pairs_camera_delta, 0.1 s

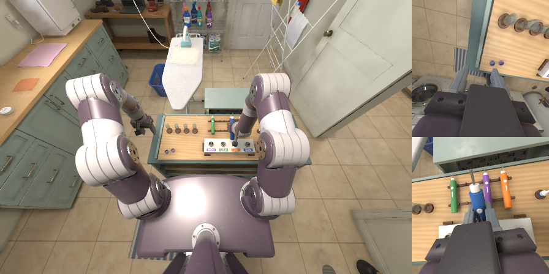R 167 -69 860, -3 -16 99, 100 -3 2, 25. L -327 -29 790, 0 50 87, 100 0 0, 52. Base. Head 0 60. Camera 862, 0 -50 -87

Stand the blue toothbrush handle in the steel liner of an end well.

R: position x=+13 y=+9 z=-18 rotation rx=+9.4 ry=+0.5 rz=+0.9 grip=-5 | L: position x=+0 y=+0 z=+0 | base forward=+0 left=+0 turn_left=+0.0
